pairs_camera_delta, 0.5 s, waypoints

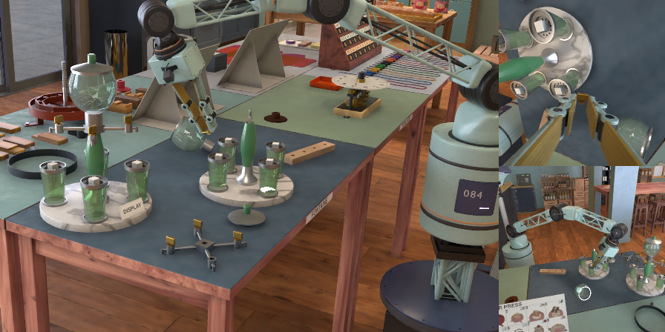R -125 -122 1939, 35 78 51, -86 6 50, 23. Camera 738, 5 -93 -36

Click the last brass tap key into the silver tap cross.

position x=-30 y=+68 z=-192 rotation rx=-33.4 ry=-11.0 rz=+4.5 grip=-5
